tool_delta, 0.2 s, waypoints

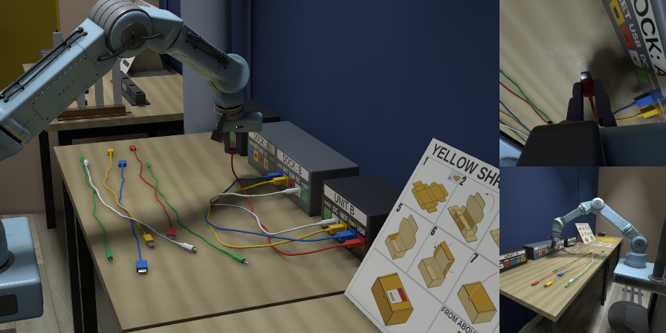R -45 521 1685, 1 97 26, 100 0 -3, 15. Base. Camera 608, 0 32 95, 100 0 0

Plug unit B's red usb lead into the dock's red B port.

R477513492495500518485
